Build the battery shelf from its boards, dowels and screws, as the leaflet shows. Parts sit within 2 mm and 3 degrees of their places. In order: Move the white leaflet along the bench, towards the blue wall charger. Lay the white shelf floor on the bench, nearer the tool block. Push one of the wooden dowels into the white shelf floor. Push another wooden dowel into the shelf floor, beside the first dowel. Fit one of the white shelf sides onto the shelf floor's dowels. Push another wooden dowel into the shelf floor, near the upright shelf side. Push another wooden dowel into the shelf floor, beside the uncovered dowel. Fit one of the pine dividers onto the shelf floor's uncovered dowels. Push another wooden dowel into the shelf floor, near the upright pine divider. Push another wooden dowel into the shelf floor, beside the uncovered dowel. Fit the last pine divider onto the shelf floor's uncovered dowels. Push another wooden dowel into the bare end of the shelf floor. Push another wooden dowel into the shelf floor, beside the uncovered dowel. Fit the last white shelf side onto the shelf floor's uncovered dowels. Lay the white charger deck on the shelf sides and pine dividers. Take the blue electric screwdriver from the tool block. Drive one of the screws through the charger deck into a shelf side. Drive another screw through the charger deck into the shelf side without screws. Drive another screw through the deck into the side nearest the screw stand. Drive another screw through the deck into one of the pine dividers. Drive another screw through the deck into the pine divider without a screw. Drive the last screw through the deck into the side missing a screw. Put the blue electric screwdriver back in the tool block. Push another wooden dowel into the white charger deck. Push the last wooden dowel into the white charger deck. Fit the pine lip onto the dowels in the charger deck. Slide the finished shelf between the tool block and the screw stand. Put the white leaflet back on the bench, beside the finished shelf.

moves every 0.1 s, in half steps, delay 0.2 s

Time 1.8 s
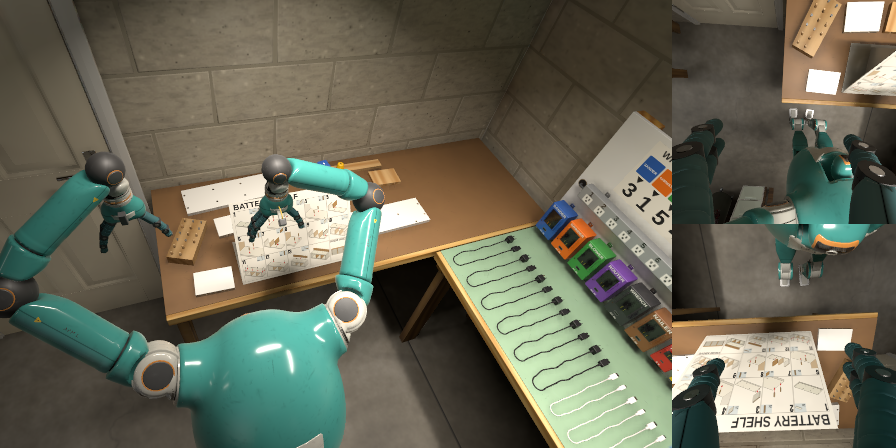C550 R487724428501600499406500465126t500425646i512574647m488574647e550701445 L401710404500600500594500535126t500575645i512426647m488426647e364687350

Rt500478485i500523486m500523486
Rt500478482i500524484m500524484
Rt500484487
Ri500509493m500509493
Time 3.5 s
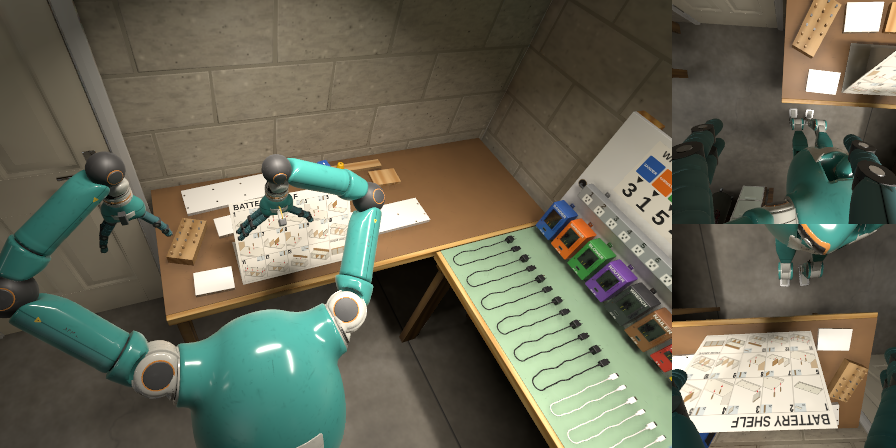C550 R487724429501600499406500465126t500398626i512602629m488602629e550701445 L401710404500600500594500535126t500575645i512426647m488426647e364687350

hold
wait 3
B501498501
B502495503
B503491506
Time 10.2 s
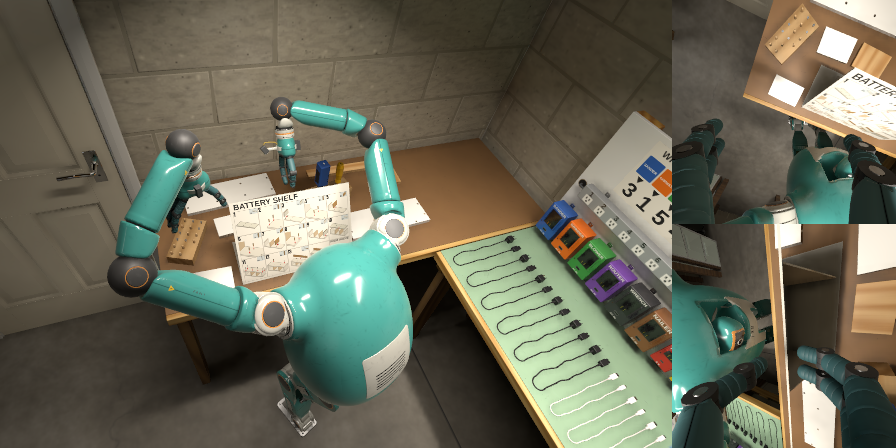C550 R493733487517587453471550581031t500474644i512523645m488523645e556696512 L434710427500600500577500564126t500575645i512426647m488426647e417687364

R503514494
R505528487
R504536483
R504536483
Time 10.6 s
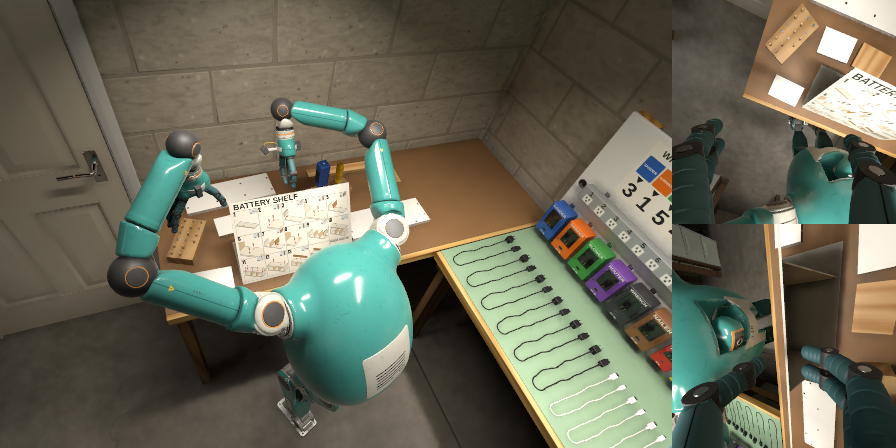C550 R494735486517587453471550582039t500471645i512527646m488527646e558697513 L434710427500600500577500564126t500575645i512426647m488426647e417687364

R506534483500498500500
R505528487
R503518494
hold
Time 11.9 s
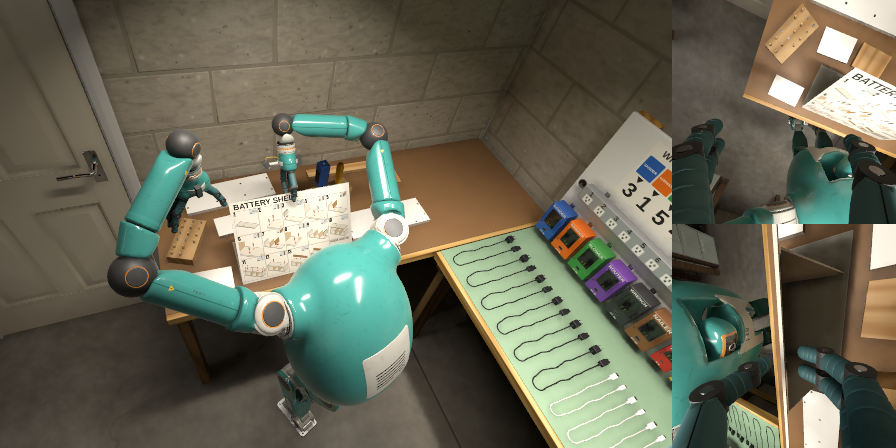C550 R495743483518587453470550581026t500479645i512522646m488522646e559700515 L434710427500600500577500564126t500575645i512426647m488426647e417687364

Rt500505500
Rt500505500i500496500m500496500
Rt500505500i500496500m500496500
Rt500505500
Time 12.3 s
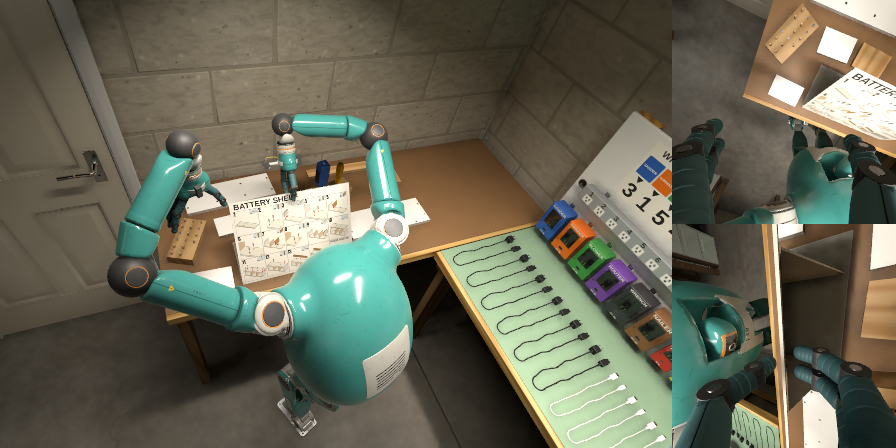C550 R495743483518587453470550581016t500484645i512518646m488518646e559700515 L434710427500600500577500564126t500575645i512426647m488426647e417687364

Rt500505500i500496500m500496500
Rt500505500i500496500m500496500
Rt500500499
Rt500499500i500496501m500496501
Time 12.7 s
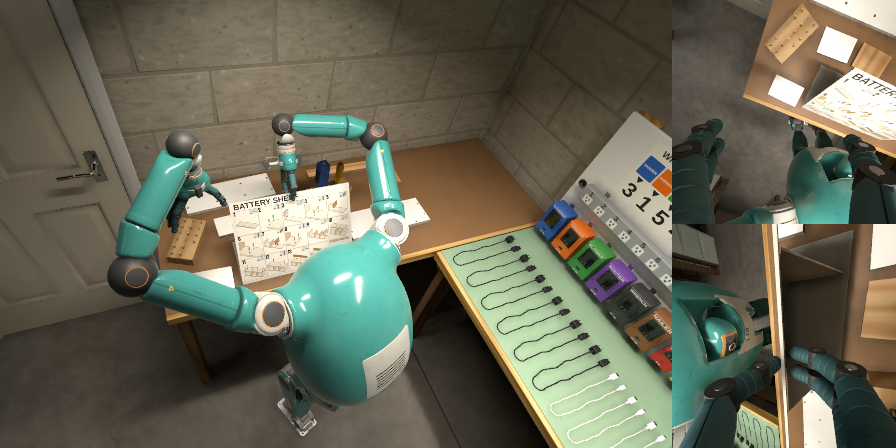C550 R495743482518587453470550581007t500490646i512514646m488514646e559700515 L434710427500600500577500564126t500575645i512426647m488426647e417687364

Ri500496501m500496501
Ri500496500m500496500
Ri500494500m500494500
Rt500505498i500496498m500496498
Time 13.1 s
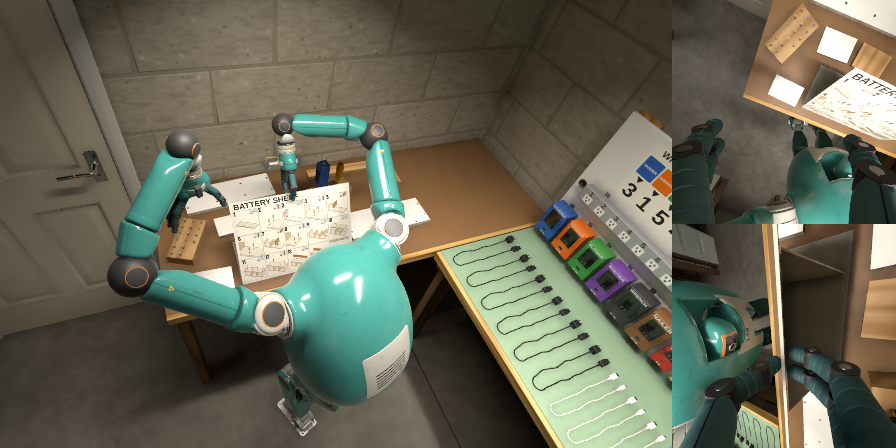C550 R495743483518587453470550581003t500489646i512510647m488510647e559700515 L434710427500600500577500564126t500575645i512426647m488426647e417687364

R502498498t500517492i500488494m500488494
R504492485t500528483i500480488m500480488
R509486473t500533477i500474484m500474484
R512482464t500531478i500475485m500475485
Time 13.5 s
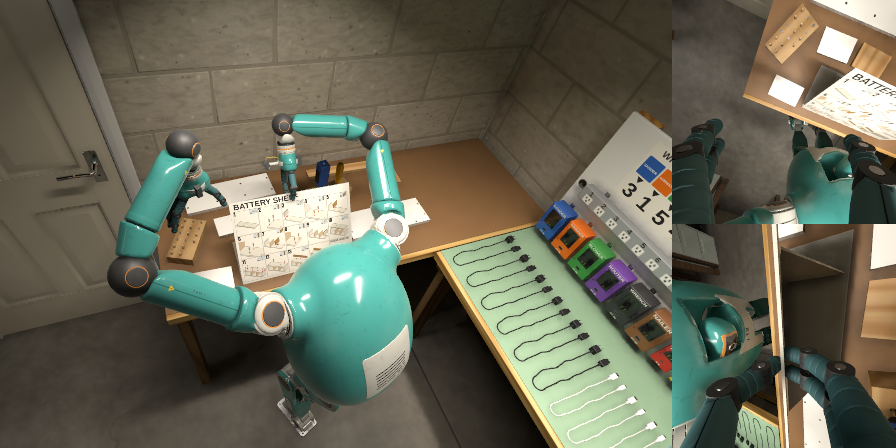C550 R496743481518587453470550581000t500492645i512506646m488506646e559700515 L434710427500600500577500564126t500575645i512426647m488426647e417687364

R514480462t500531479i500475485m500475485
R514480462
R512480462e513482493
R512478462498500500500
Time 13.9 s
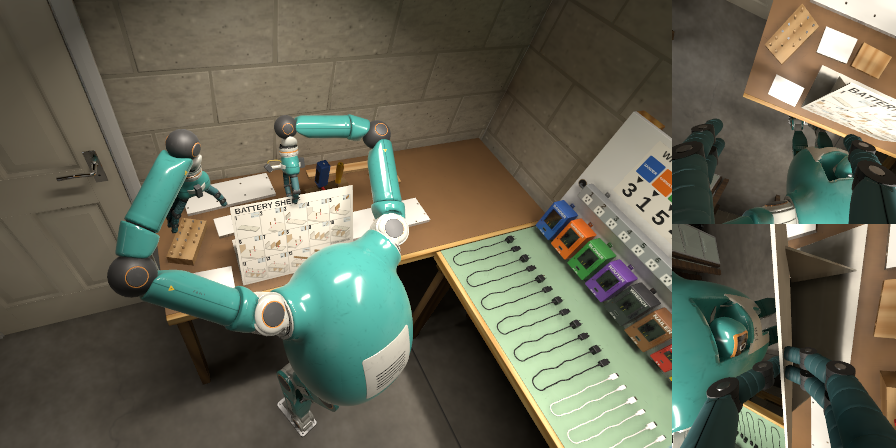C550 R498740475518587454470550582000t500492644i512506646m488506646e561698514 L434710427500600500577500564126t500575645i512426647m488426647e417687364

R512474466
R508464481
R501452494498502500500
R498452500
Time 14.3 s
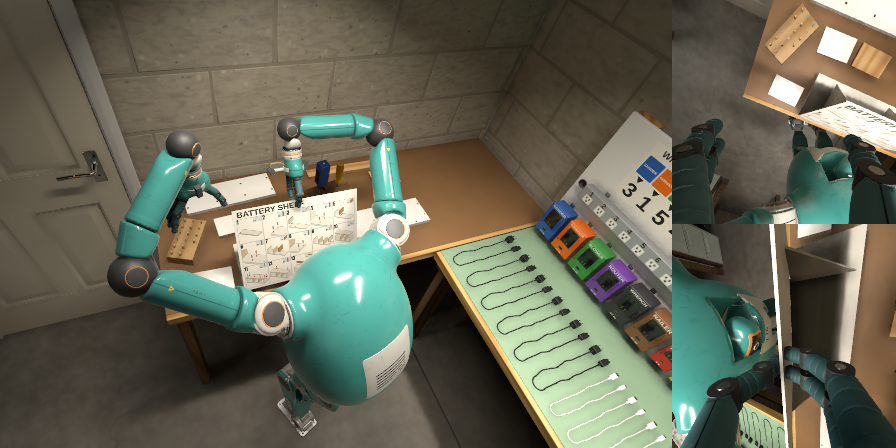C550 R501735467518587454470550581000t500492644i512506646m488506646e562694512 L434710427500600500577500564126t500575645i512426647m488426647e417687364

R500462500
R500476500
hold
hold
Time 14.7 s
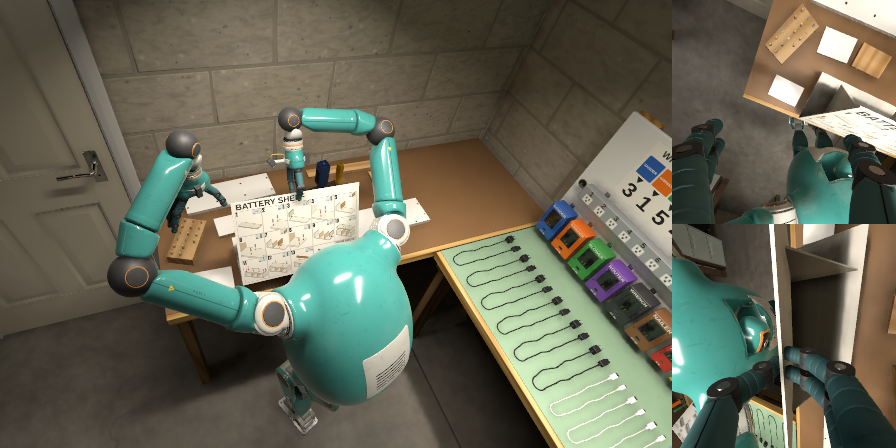C550 R501726467517587453470550582000t500492644i512506646m488506646e562691510 L434710427500600500577500564126t500575645i512426647m488426647e417687364

hold
B499498496
B497493485
B494485470
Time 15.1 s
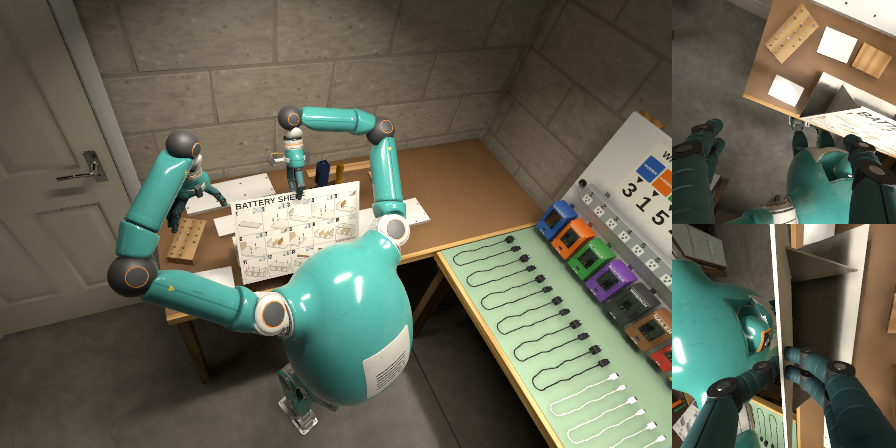C550 R501726467517587453471550582000t500492644i512506646m488506646e563691510 L434710427500600500577500564126t500575645i512426647m488426647e417687364

B490478455
B487473445
B485470439
B485469438
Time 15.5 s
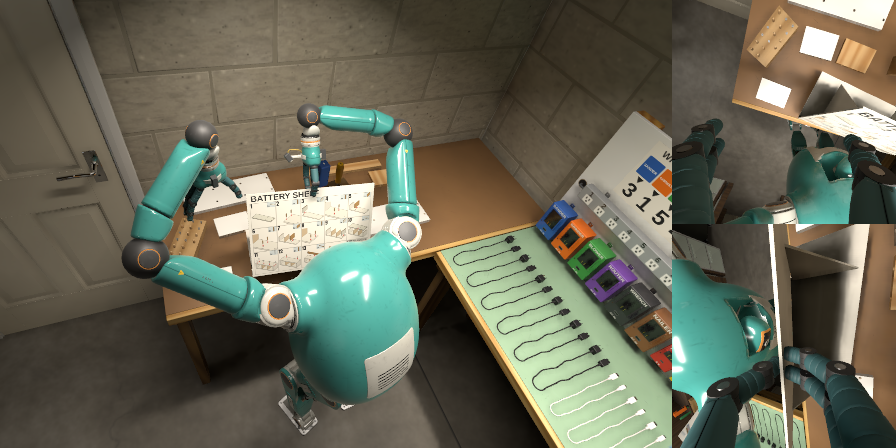C550 R520726474511587451481550584000t500492644i512506645m488506646e586691509 L448710443500600500584500554126t500575645i512426647m488426647e424687382

B487471440
B489475448
B491481460
B494488475
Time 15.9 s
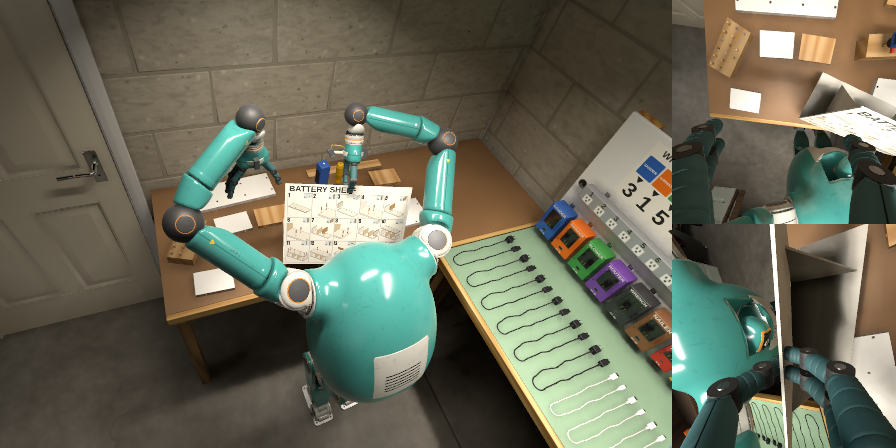C550 R546726478503587450495550586000t500492644i512506645m488506645e612691503 L470710459500600499592500540126t500575645i512426647m488426647e434687400

hold
hold
hold
hold
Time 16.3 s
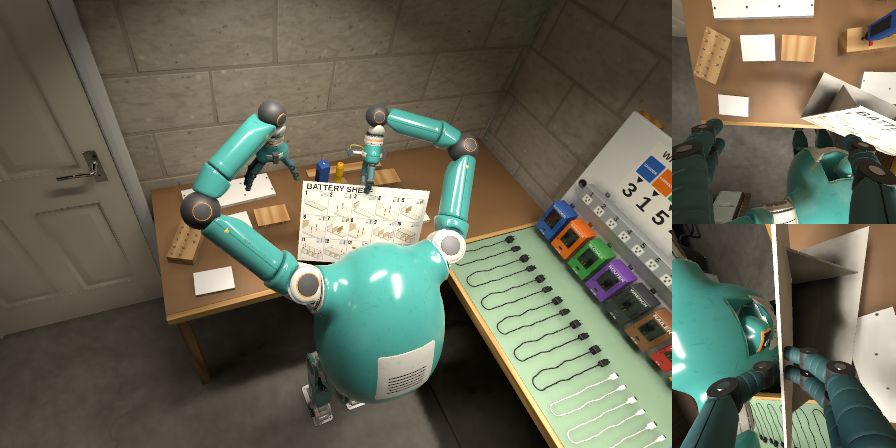C550 R555726479500587450500550587000t500492644i512506645m488506645e628691498 L479710464500600500594500534126t500575645i512426647m488426647e441687410

hold
hold
hold
hold
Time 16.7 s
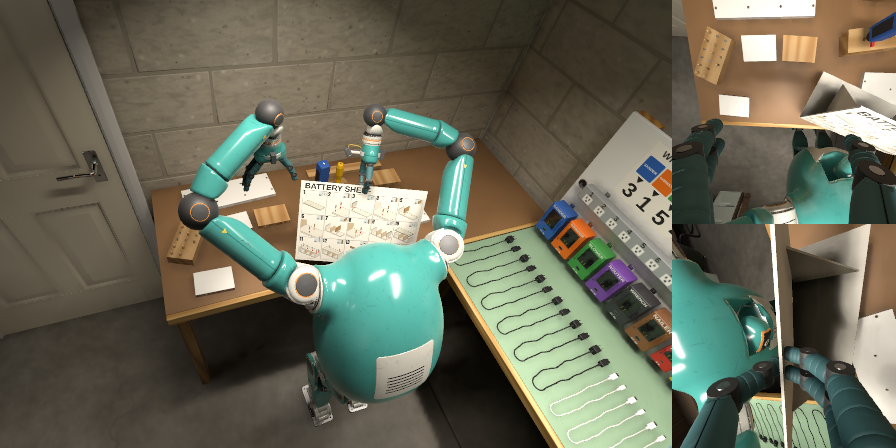C550 R555726479500587450500550587000t500492644i512506645m488506645e627691499 L478710464500600500594500534126t500575645i512426647m488426647e441687410

R517500512500494500500
R538500524500486500500
R551500531498482501500
R554500533499480498500
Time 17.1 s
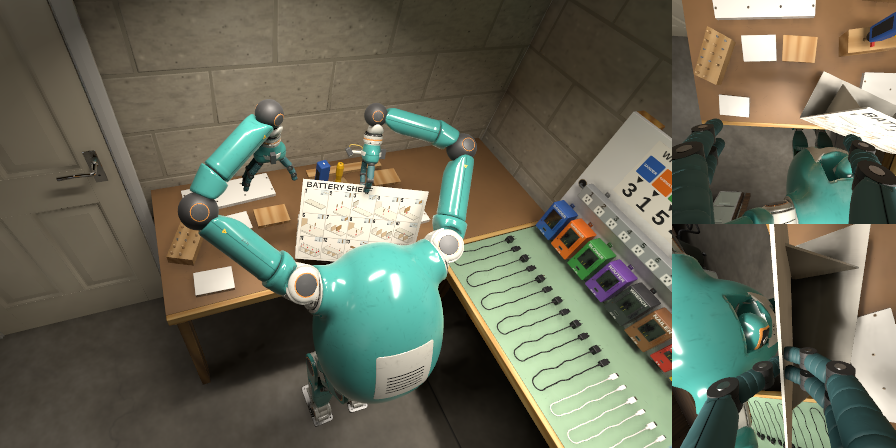C550 R559726481502587450496550587000t500492644i512506645m488506645e629692499 L478710464500600500594500534126t500575645i512426647m488426647e441687410

R555500535499478498500
R555498535499478498500
R557500534500478500500e525508497
R557500534500478500500e527486482
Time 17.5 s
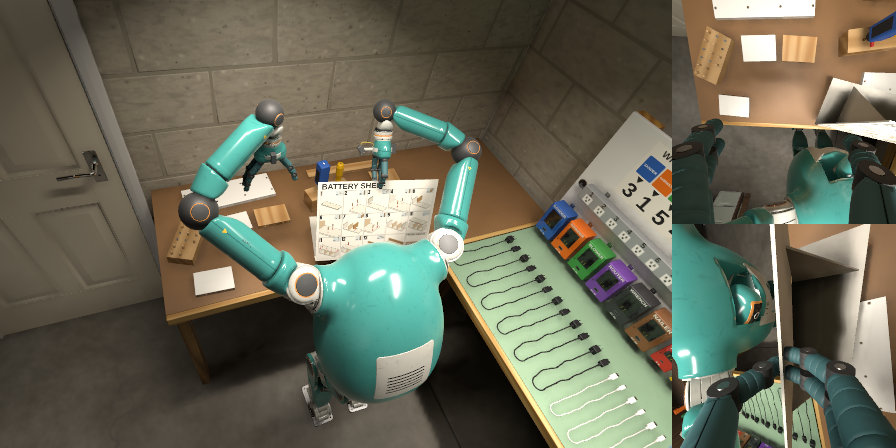C550 R569726488509587451484550585000t500492644i512506645m488506645e633695499 L478710464500600500594500534126t500575645i512426647m488426647e441687410

R557500534499480498500e523460466
R557498534499480498500e518444455
R557498534501478497500e513444454
R557498534502478499500e508450458
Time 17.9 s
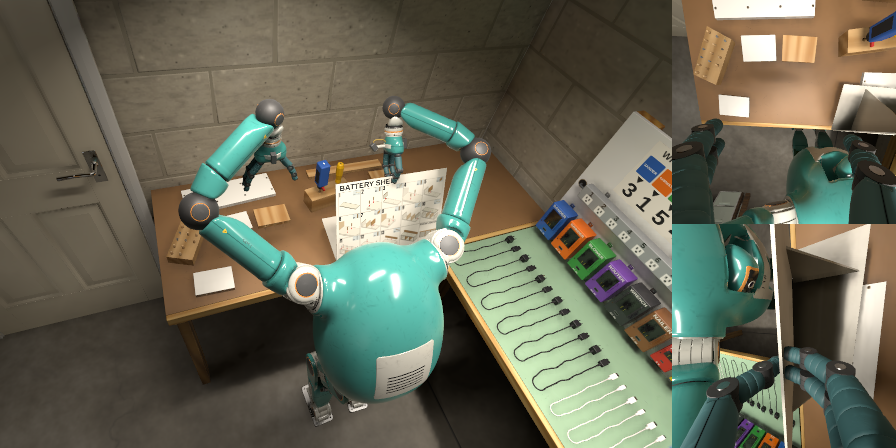C550 R582727495516586452471550581000t500492644i512506645m488506645e639692496 L478710464500600500594500534126t500575645i512426647m488426647e441687410

R558500536500478500500e504458462
R558500536499478498500e501464466
R557500534501478497500e499472471
R557498534501478497500e501476475
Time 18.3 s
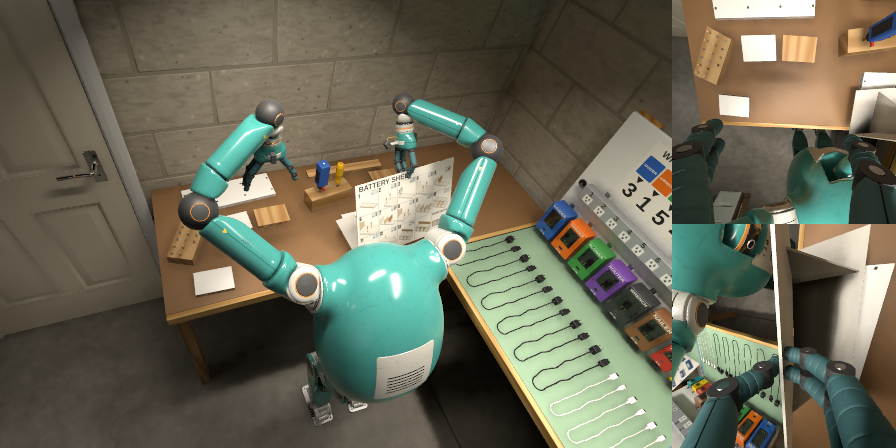C550 R594727503523587456458550576000t500492644i512506645m488506645e641681487 L478710464500600500594500534126t500575645i512426647m488426647e441687410

R557500534499478498500e502484481
R557498534499478498500e502488486
R555500535499478498500e504494489
R554498533500478500500e506496490
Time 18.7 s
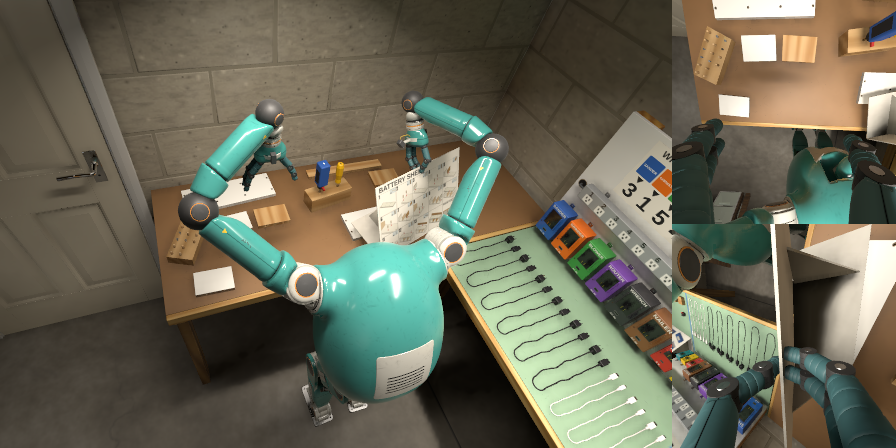C550 R609727512531586461446550567000t500492644i512506645m488506645e642676481 L478710464500600500594500534126t500575645i512426647m488426647e441687410

R556500533499480498500e510500493
R556500533501480497500e513502496
R555502535501478497500e515506499
R555500535499478498500e516510501
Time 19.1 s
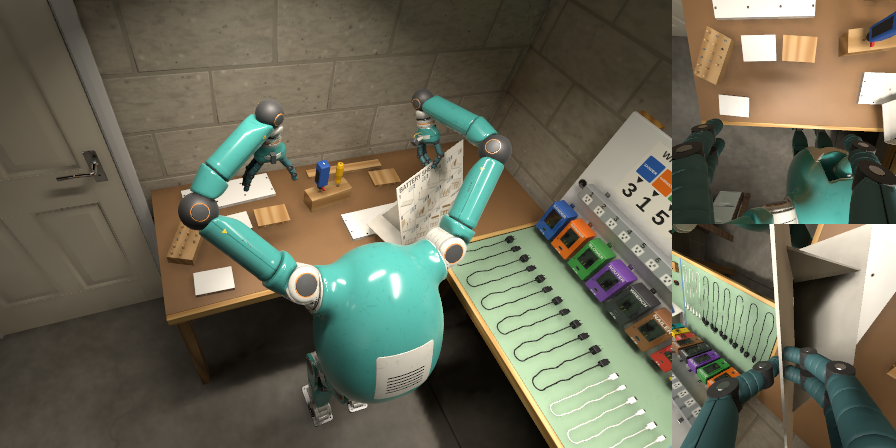C550 R619727518536587465437550560000t500492644i512506645m488506645e644676480 L478710464500600500594500534126t500575645i512426647m488426647e441687410

R557500534499478498500e518512500
R556500533500478500500e520514499
R556498533500478500500
R556498533499480498500
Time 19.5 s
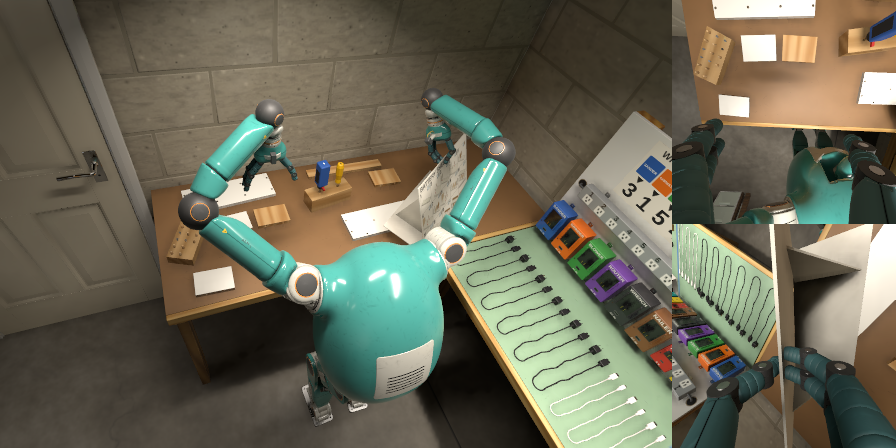C550 R631728526541587472428550549000t500492644i512506645m488506645e647678480 L478710464500600500594500534126t500575645i512426647m488426647e441687410

R556498533501480497500
R557500534501478497500
R554500533499478498500e525524506
R554500533499480498500e527530509
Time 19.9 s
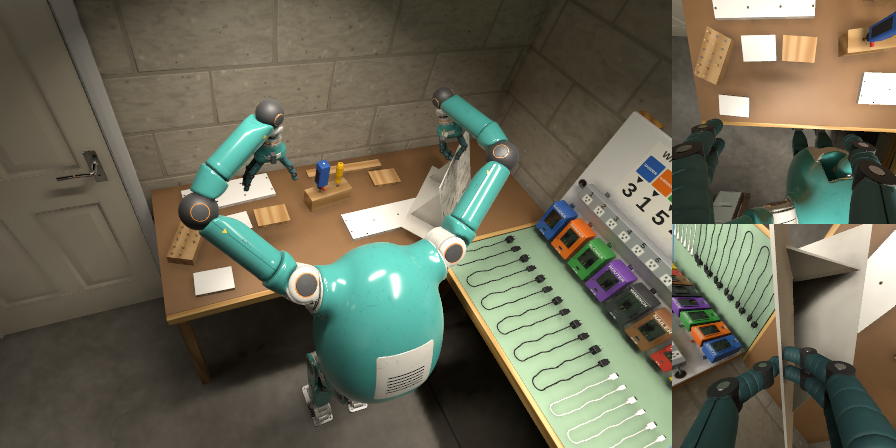C550 R646728534545587480421550535000t500492644i512506645m488506645e653682480 L478710464500600500594500534126t500575645i512426647m488426647e441687411

R557500534499480498500e525530506
R556502533499478498500e523530506
R554500533499478498500e521530503
R554500533501478497500e521530506
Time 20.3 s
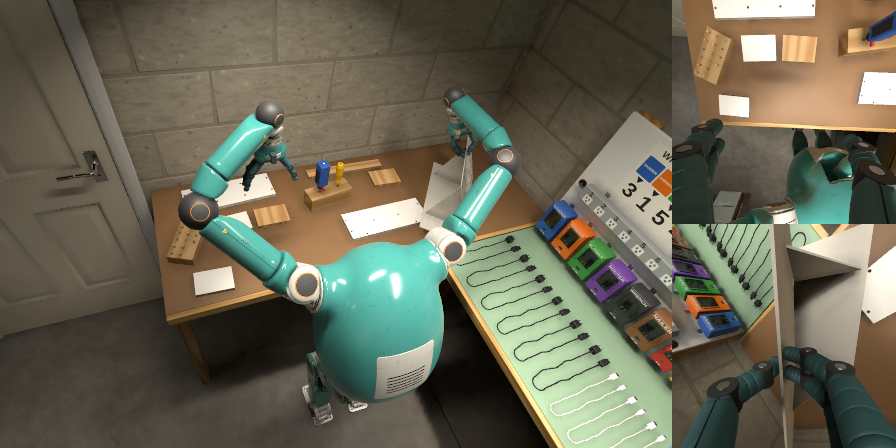C550 R656729541547587485417550524000t500492644i512506645m488506645e657687481 L478710464500600500594500534126t500575645i512426647m488426647e441687410

R556502533501480497500e519530506
R556504533499480498500e517528503
R556504533499480498500e513526505
R556504533501478497500e510516502
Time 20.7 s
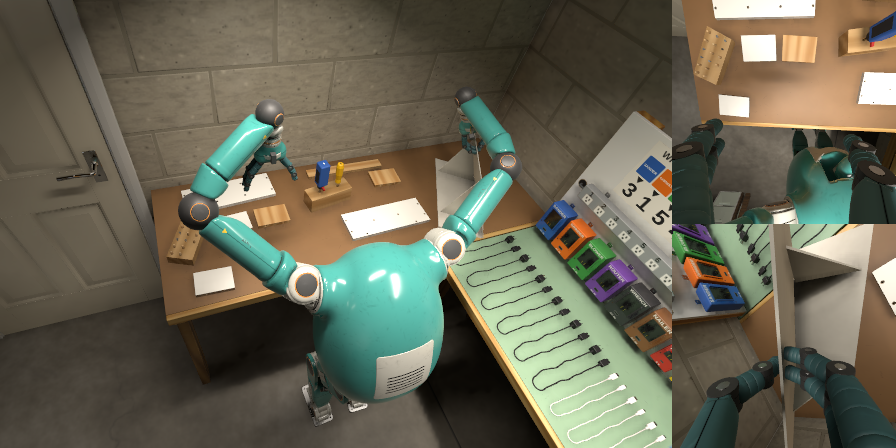C550 R670729549549587494414550509000t500492644i512506645m488506645e663695483 L478710464500600500594500534126t500575645i512426647m488426647e441687410

R557504534500478500500
R554502533500478500500
R554502533501480497500
R556504533501480497500
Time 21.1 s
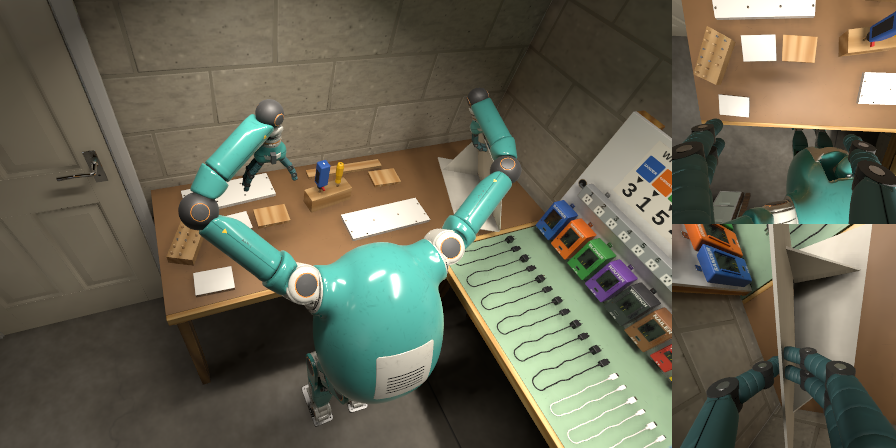C550 R683731557549587502413549495000t500492644i512506645m488506645e664698484 L478710464500600500594500534126t500575645i512426647m488426647e441687411

R556504533501478497500
R556504533499478498500
R556504533500478500500
R554504533502480499500
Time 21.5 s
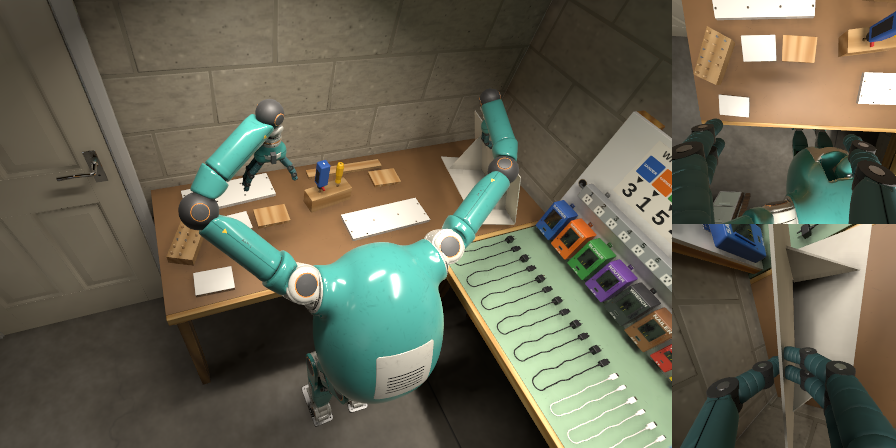C550 R694732564549587509415550484000t500492644i512506645m488506645e663700486 L478710464500600500594500534126t500575645i512426647m488426647e441687411

R545504529501482497500
R532506520501486497500
R519512511
R506516504
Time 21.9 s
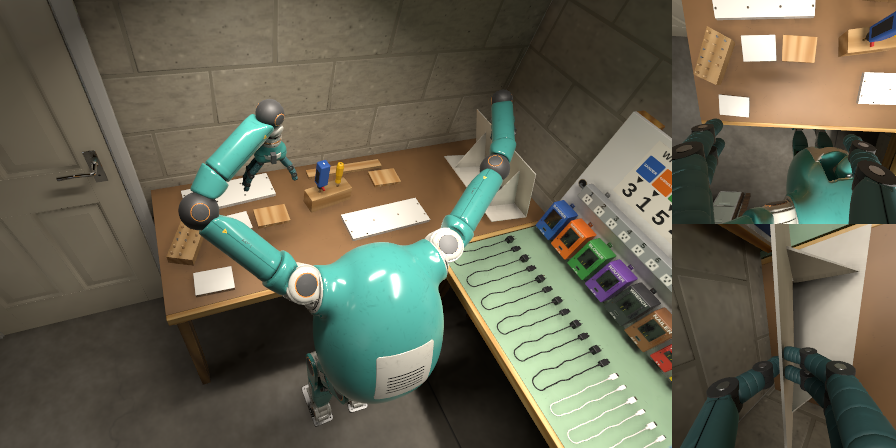C550 R705734571547587516418549471000t500492644i512506645m488506645e658704492 L478710464500600500594500534126t500575645i512426647m488426647e441687411

R487516497
R476512492
R471510490e525490470
R468510489
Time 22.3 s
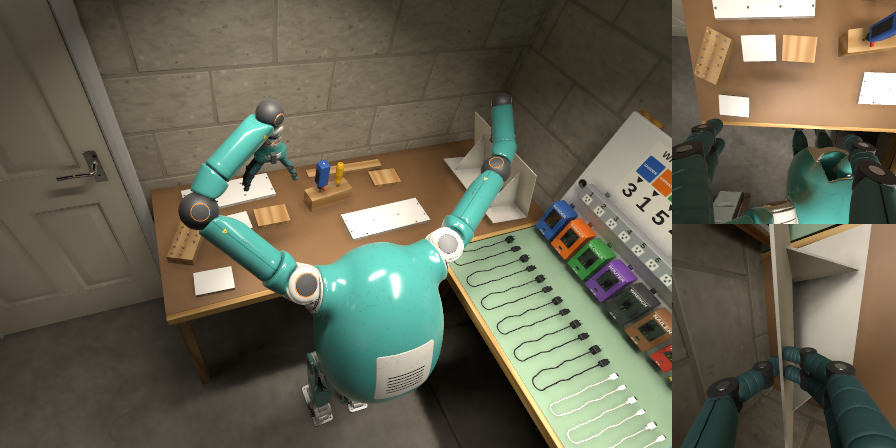C550 R703737570547587517418550471000t500492644i512506645m488506645e662704489 L478710464500600500594500534126t500575645i512426647m488426647e441687411

R468512489
R468514489500498500500
R470514488
R470514488
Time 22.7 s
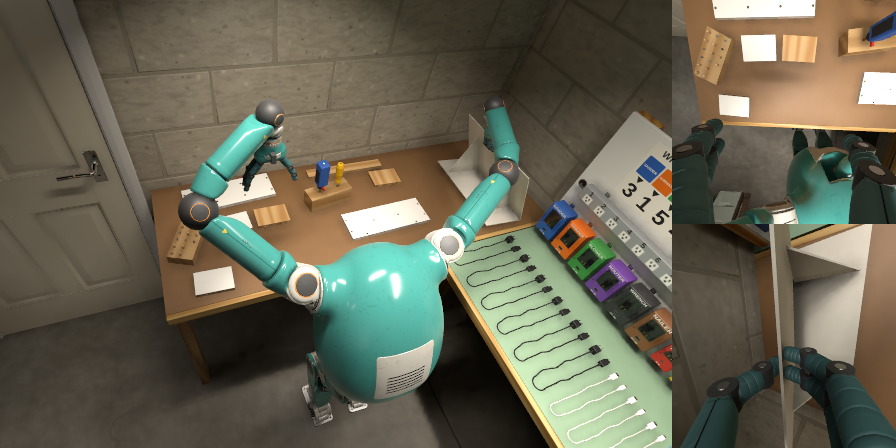C550 R697740568547587517419550470000t500492644i512506645m488506645e667703485 L478710464500600500594500534126t500575645i512426647m488426647e441687410

R472514489
R476512492t500525484i500481490m500481490
R487508495t500509496i500493497m500493497
R495502498t500499500i500501500m500501500
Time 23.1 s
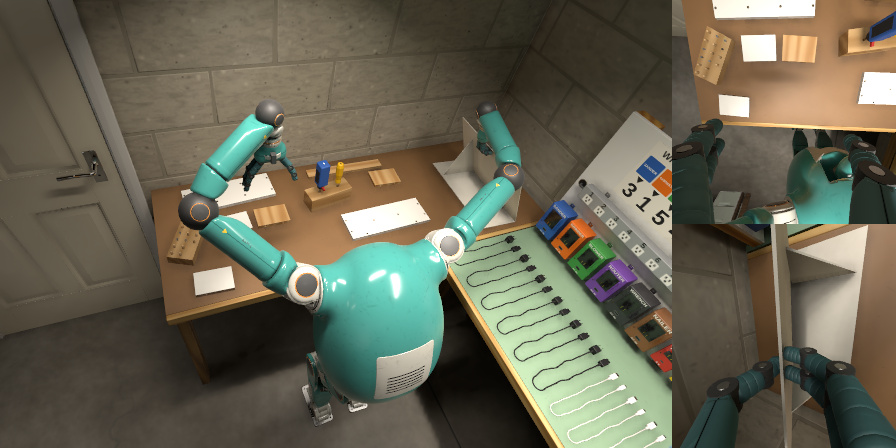C550 R691743566547586518419550470000t500492644i512506645m488506645e670704482 L478710464500600500594500534126t500575645i512426647m488426647e441687410

Rt500498500i500502500m500502500
Rt500497500i500503500m500503500
Rt500496500i500504500m500504500
Rt500487500i500514500m500514500
Ri500517500m500517500
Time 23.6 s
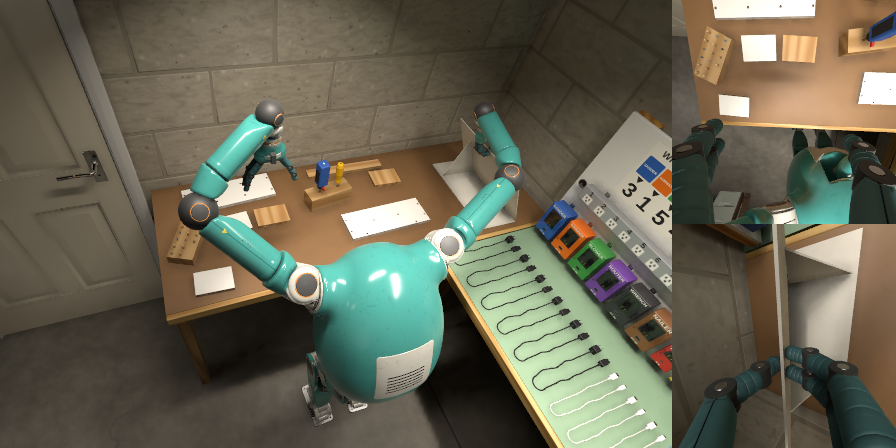C550 R690743565547587517419550470003t500489645i512509646m488509646e670704482 L478710464500600500594500534126t500575645i512426647m488426647e441687410

Ri500516500m500517500
Ri500512500m500512500
R500498500i500502500m500502500
R495488498i500497500m500496500
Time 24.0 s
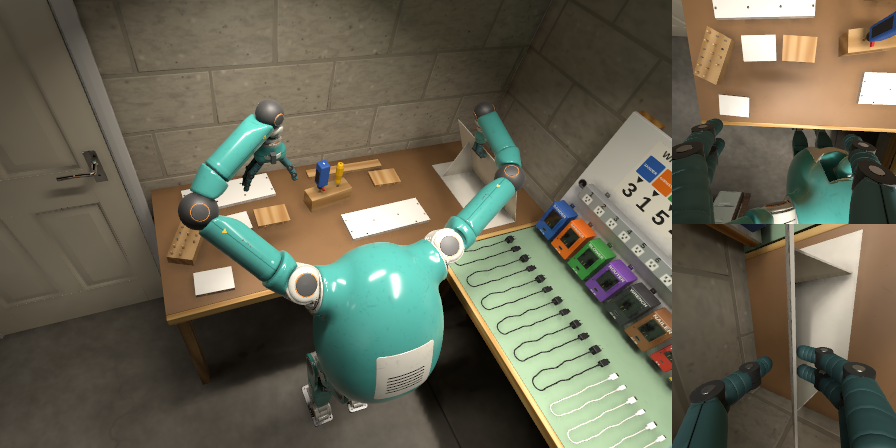C550 R690743565547587517419550470031t500477645i512525646m488526646e670704482 L478710464500600500594500534126t500575645i512426647m488426647e441687410

R487474495t500499501i500495501
R481466494
R479464493i500498500
R481468494
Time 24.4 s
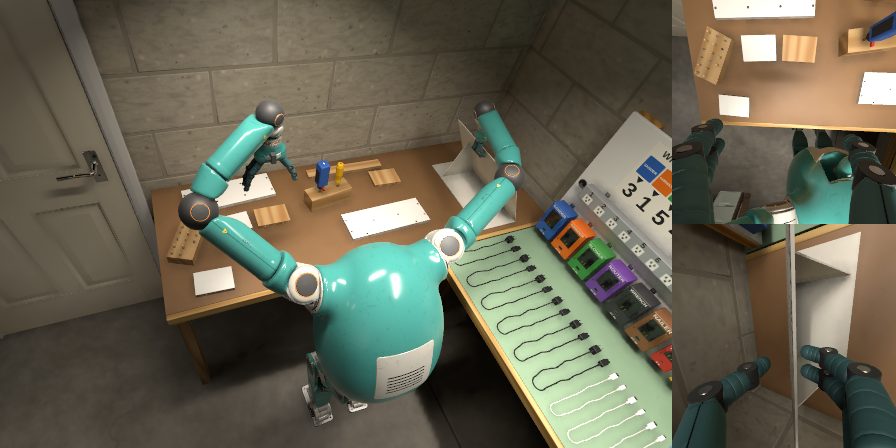C550 R688740565547587518419550470031t500476645i512525647m488524646e669703482 L478710464500600500594500534126t500575645i512426647m488426647e441687410

R487476495500502500500
R495486498
hold
R500500500
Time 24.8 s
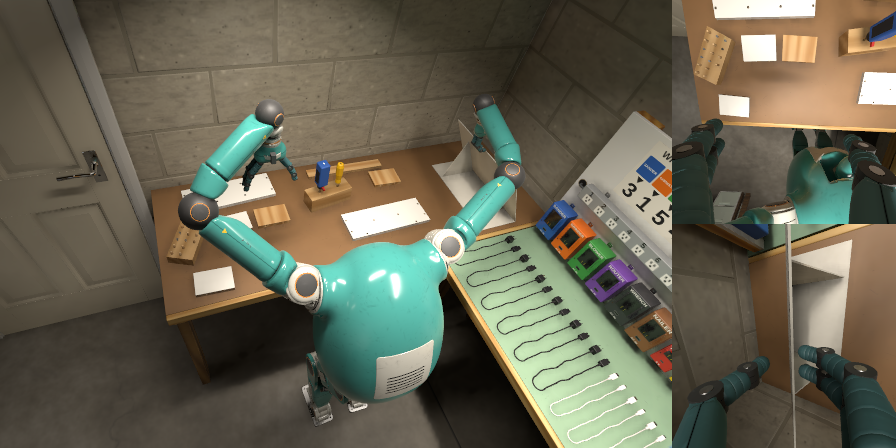C550 R685734564547586517419550471031t500476646i512523646m488523646e668701482 L478710464500600500594500534126t500575645i512426647m488426647e441687410

hold
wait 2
E508501
E531502
E563504
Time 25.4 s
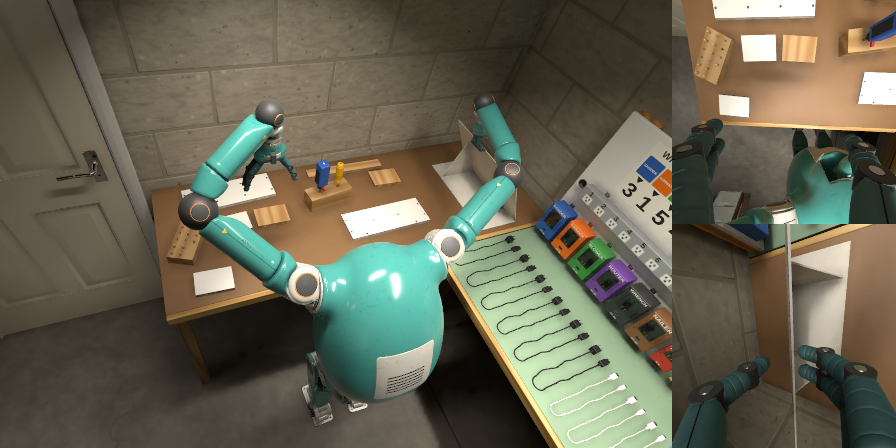C550 R685733564547586517419550471031t500476646i512523646m488523646e668701482 L478710464500600500594500534126t500575645i512426647m488426647e441687410

E596506
E621507
E632508
E626507
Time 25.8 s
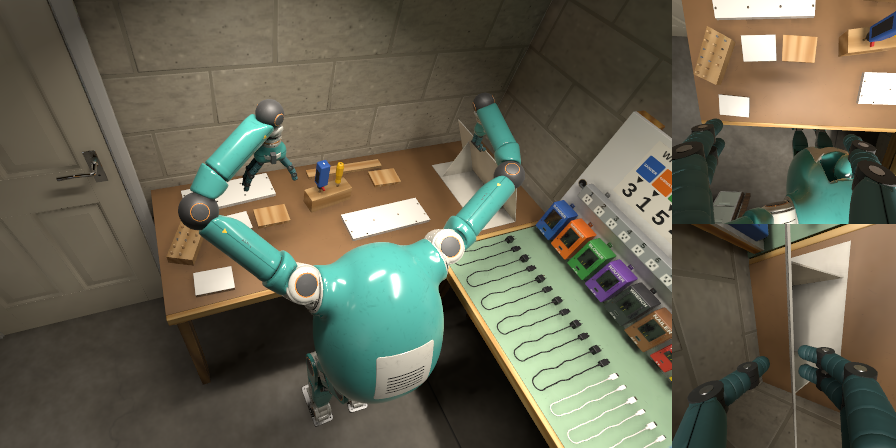C550 R685733564547586517419550471031t500476646i512523646m488523646e668701482 L478710464500600500594500534126t500575645i512426647m488426647e441687410

E605506
E571504
hold
hold
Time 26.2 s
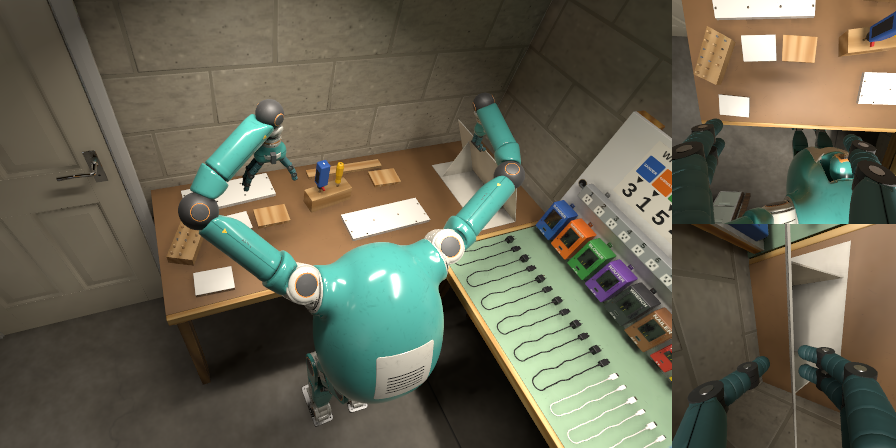C550 R685733564547586517419550471031t500476646i512523646m488523646e668701482 L478710464500600500594500534126t500575645i512426647m488426647e441687410

hold
hold
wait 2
R496500498499502502500t500499500i500501501m500501501 L500504500t500499500i500501500m500501500
R478494496500514504500t500491500i500509501m500509501e482486510 L496524498t500491500i500509500m500509500
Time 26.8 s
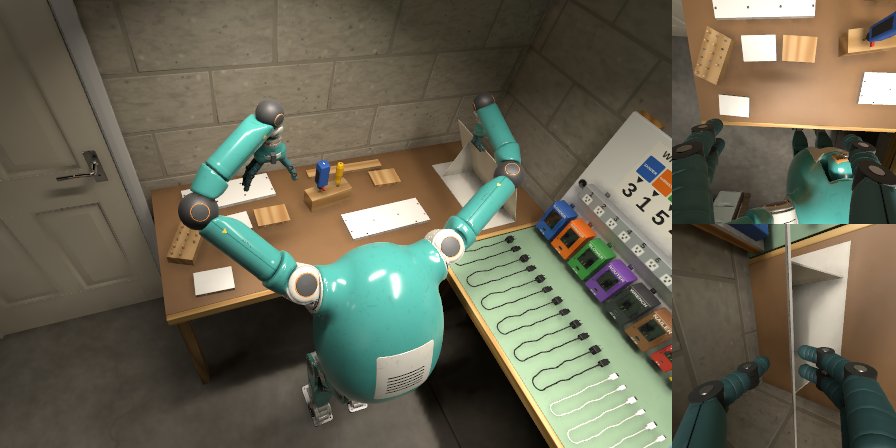C550 R685733564547586517419550471031t500476646i512523646m488523646e668701482 L478710464500600500594500534126t500575645i512426647m488426647e441687410

R455488493498528508500t500482499i500518500m500517500e465478519 L493548497t500488500i500512500m500512500
R429486487499542511500t500476500i500525500m500524500e453478531 L488576497t500489500i500511500m500511500
R411492483500552515500t500473500i500528500m500528500e447482535 L486594498t500491500i500511500m500511500
R405498483499558517500t500472500i500529499m500529500e442486535 L485604495t500493500i500511500m500511500
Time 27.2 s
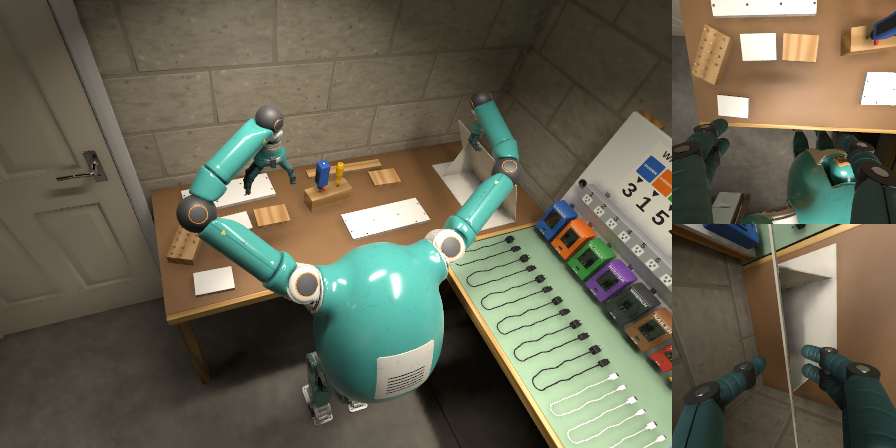C550 R678732562545589510413546482052t500465646i512534647m488534647e662698486 L478717464500600500594500534113t500566646i512436647m488436647e438691408

R405502483501560516500t500475500i500524500m500525500 L487604494t500494500i500511500m500511500
R405504481503558517500t500473495i500528494m500528494 L486602496t500494500i500511500m500511500
R405506481505558518500t500476491i500525490m500525490 L486604496t500494500i500511500m500511500
R405506481508558517500t500483491 L486598496t500493500i500511500m500511500
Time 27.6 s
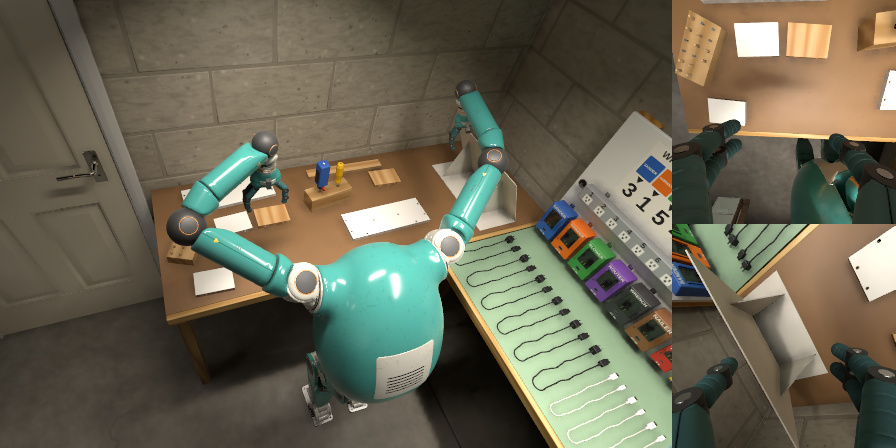C550 R657732558535593493409536521118t500432646i512567647m488567647e651696492 L474740463500600499594500534092t500557646i512448647m488448647e432699403

R405506481509560515500t500489493i500509494e486494502 L487592494t500492500i500511500m500511500
R405506481511560514500e492490498 L491568496t500491500i500512500m500512500
R404506480514558513500t500498499e498488495 L495544497t500491500i500512500m500512500
R406506479514558513500 L496520498t500491500i500512500m500512500
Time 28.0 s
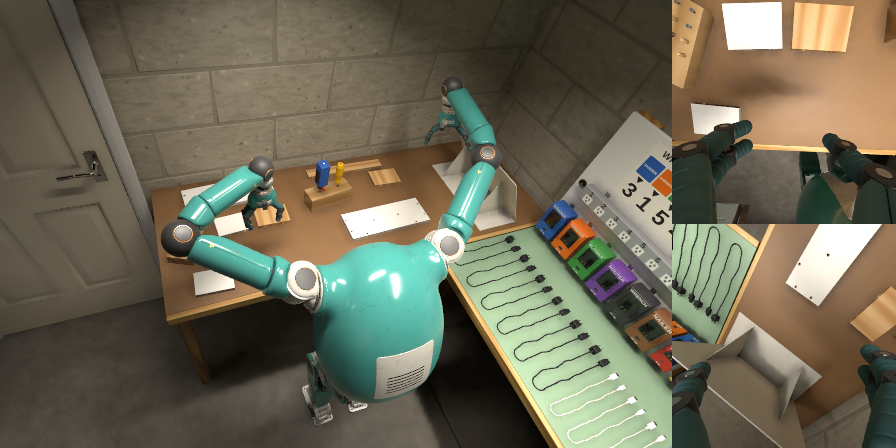C550 R636733553519597486424524560126t500411637i512587638m488587638e648695493 L472761462500600499594500534071t500549646i512461647m488461647e429705401

R406506479514560513500t500501501 Lt500491500i500513500m500513500
R404504480515560511500 L500500500t500489500i500513500m500513500
R404504480516558509500e494484493 Lt500488500i500512500m500512500
R406506479516556508500e491480491 Lt500487500i500506500m500506500
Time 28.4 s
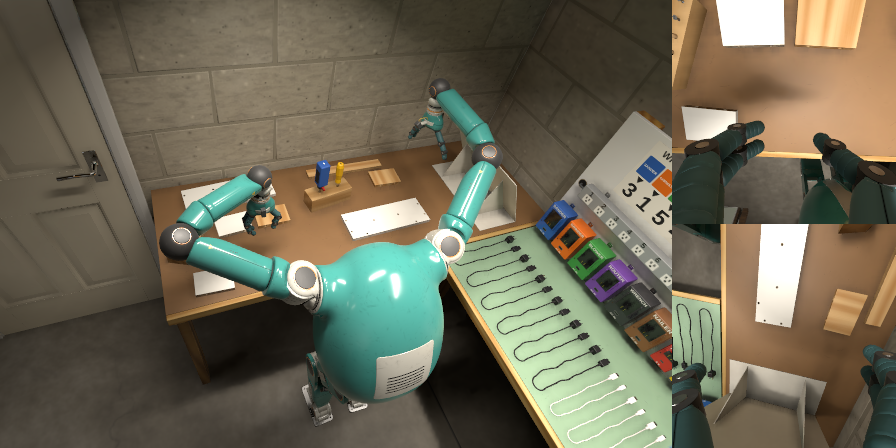C550 R618734549508599489451513586126t500410637i512588638m488588638e648693492 L471764461500600500594500534050t500540646i512473647m488473647e429706400

R413504480515552505500e485480493 Lt500487499i500505499m500505499
R432504484512542503500 Lt500487499
R458502492508528502500 L500500500t500491497i500509497m500509497
R480502495504514502500 Lt500497500i500501500m500501500
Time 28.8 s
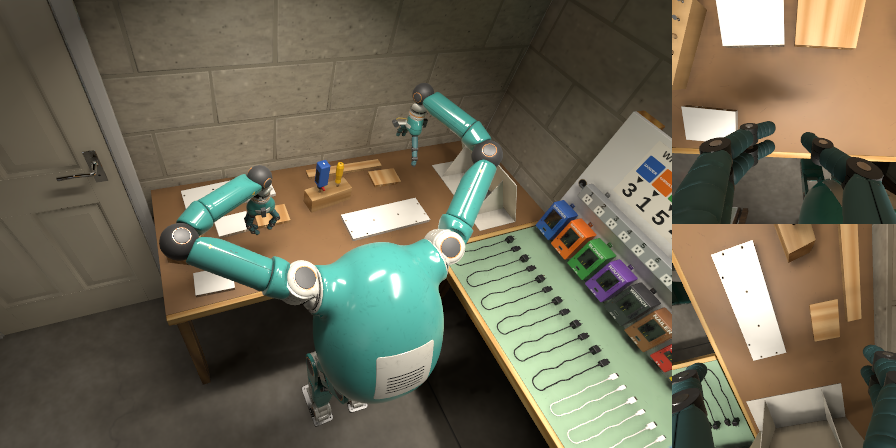C550 R598735545501600499490501599126t500411637i512588638m488588638e646689491 L471764461500600500594500534025t500525646i512483647m488483647e429706400

Lt500495498i500504499m500504499
Lt500484494i500510496m500510496
Lt500499500i500501500m500501500
Lt500492497i500506498m500506498
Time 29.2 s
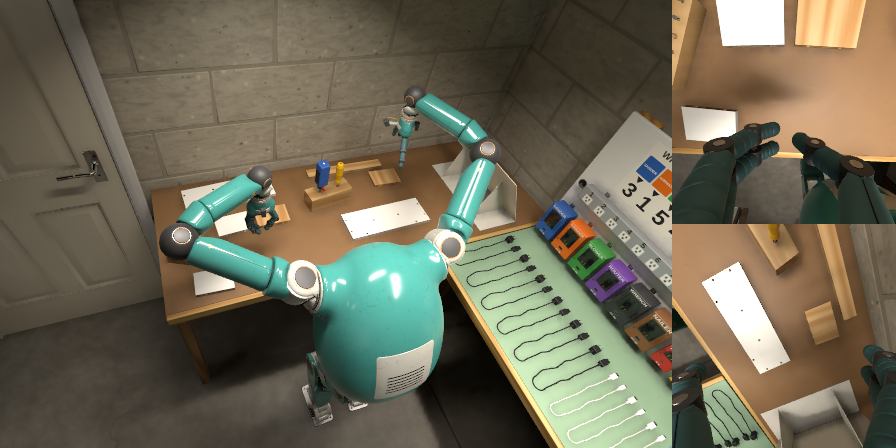C550 R592735544500600502503498600126t500411637i512588638m488588638e644688491 L471764461500600500594500534011t500516644i512488646m488488646e429706400

Lt500508504i500492503m500492503 B501502502
B502507506
B503512511
B505516515
